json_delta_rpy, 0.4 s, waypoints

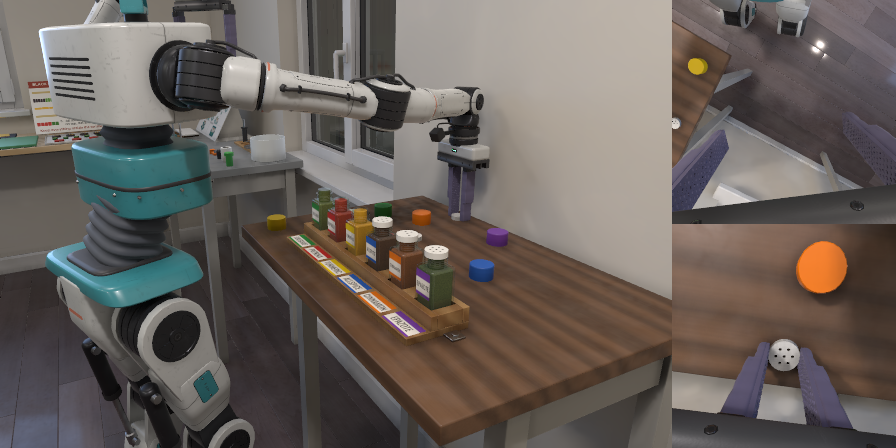R 613 -389 14, 0 0 -100, 36 93 0, 33. L 315 140 359, 0 0 -100, -30 95 0, 128. Base. Camera -468 -1007 412, 69 65 -33, 68 -73 -2

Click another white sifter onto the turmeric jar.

{"right": {"position": {"x": -124.4, "y": -2.8, "z": 77.7}, "grip": 0.18}, "left": {"position": {"x": -0.1, "y": 0.0, "z": 0.0}}}
